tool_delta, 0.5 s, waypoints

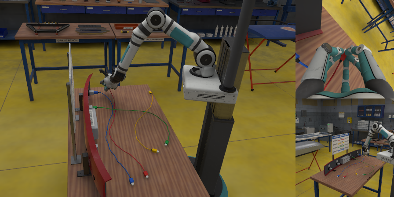R -227 830 1604, -39 64 66, 92 23 31, 16, tips 0 -17 143, 13 -4 141, 7 10 141, -7 18 143, -16 -10 143. Base. Camera 910, 3 50 87, 100 -7 0

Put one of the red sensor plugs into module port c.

R472512445519493483485t500499500i500500500m500500500r499493498l504506497 B500500501
